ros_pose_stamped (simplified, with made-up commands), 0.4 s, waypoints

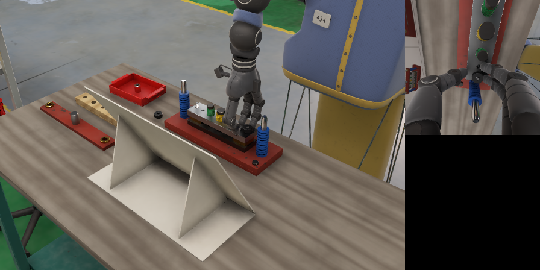R 560 -26 951, -1 -1 -100, -100 -9 1, 30, tips 0 -22 176, 15 26 178, -15 35 180. Camera 1372 626 1651, -58 -57 -58, -70 72 -1
pose: {position: {x: 0.5599, y: -0.0260, z: 0.9506}, orientation: {x: 0.739, y: -0.674, z: 0.000, w: 0.004}}
gripper: {position: 0.0303}
thumb: {thumb_x: 0.0000, thumb_y: -0.0223, thumb_z: 0.1756}
index: {index_x: 0.0152, index_y: 0.0263, index_z: 0.1782}
middle: {middle_x: -0.0152, middle_y: 0.0345, middle_z: 0.1796}

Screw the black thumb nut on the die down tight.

pose: {position: {x: 0.5496, y: -0.0139, z: 0.9500}, orientation: {x: 0.813, y: -0.582, z: 0.001, w: 0.004}}
gripper: {position: 0.0297}
thumb: {thumb_x: 0.0000, thumb_y: -0.0268, thumb_z: 0.1769}
index: {index_x: 0.0152, index_y: 0.0259, index_z: 0.1782}
middle: {middle_x: -0.0152, middle_y: 0.0227, middle_z: 0.1771}
